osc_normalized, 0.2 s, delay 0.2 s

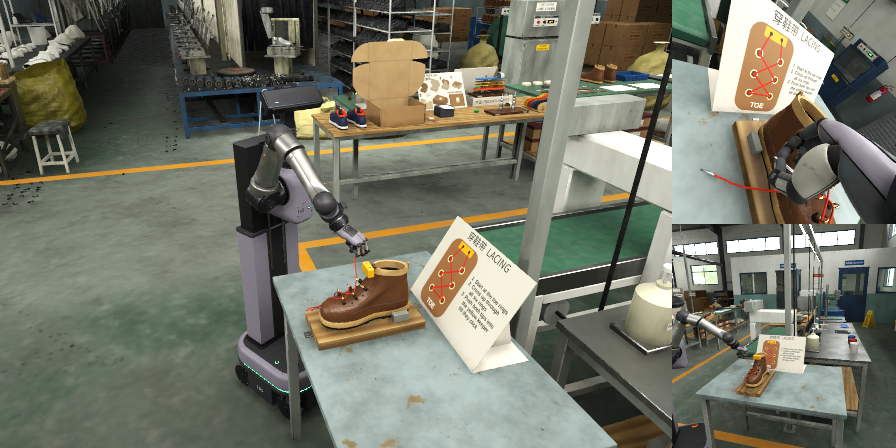R 544 -166 181, -1 17 -98, 99 12 1, 0, tips 14 33 90, 16 44 92, 5 37 57, -8 34 51. Base. Camera 1423 -1220 968, -61 66 -44, 74 68 -1

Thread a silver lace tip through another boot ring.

[-0.025, 0.196, -0.152, -0.055, -0.012, 0.052, 1.00, 0.000, 0.000, 0.000, 0.000, 0.000, 0.000, 0.000, 0.000, 0.000, 0.000, 0.000, 0.000, 0.000, 0.000, 0.000]
